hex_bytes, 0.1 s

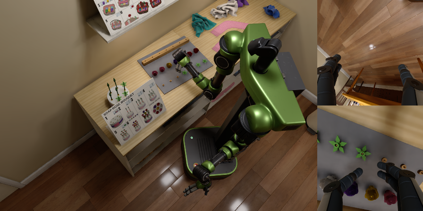R 185 1476 1109, -1 100 -3, -51 -3 -86, 33, tips 0 -26 146, 12 24 147, -12 24 147. L 250 1562 190, -30 88 -37, 94 33 2, 126, tips 0 75 145, 12 -74 147, -12 -74 147. Base. Camera 2367, 1 88 47, 100 -1 0

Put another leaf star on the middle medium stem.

8247CD80D8057FA86EBD7800800800800800800800800800800800800800800800000800800800800800800800800800800800800
